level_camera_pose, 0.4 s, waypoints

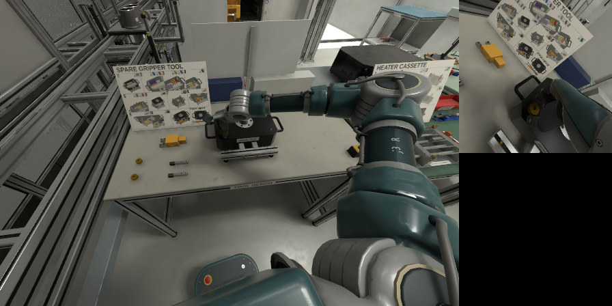R -32 467 474, -2 100 0, -47 -1 88, 15, tips 14 26 125, 15 67 126, 7 45 70, -10 42 62, -22 41 56. Base. Head -17 52. Camera 1421, 0 79 61, 100 0 0
R492617369498600500453499588015t500500500i500500500m500500500r500500500l500500500 B500500500 E500500

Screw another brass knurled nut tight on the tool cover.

R492617369498600500453499588007t484507500i517494500m500500499
